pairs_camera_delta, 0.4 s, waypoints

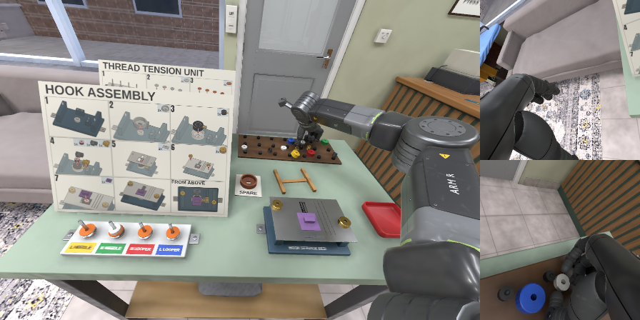R 258 -66 750, -8 76 64, 75 -38 54, 16, tips 17 25 107, 17 69 108, 6 43 74, -10 40 66, -21 39 60. L -496 27 70, -8 76 64, 48 59 -65, 96, tips 15 12 123, 21 -106 124, 4 -106 125, -13 -107 122, -28 -104 102. Base. Head -29 32. Camera 416, 8 -76 -64

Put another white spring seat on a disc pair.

R: position x=+0 y=+2 z=+1 rotation rx=-0.1 ry=+0.0 rz=+0.0 grip=-7 thumb thumb_x=+1 thumb_y=+5 thumb_z=+0 index index_x=+1 index_y=-5 index_z=+0 middle middle_x=+0 middle_y=+0 middle_z=+0 ring ring_x=+0 ring_y=+0 ring_z=+0 little little_x=+0 little_y=+1 little_z=-1 | L: position x=+0 y=+0 z=+0 | base forward=+0 left=+0 turn_left=+0.0 | head pan=+0.8 tilt=+0.1
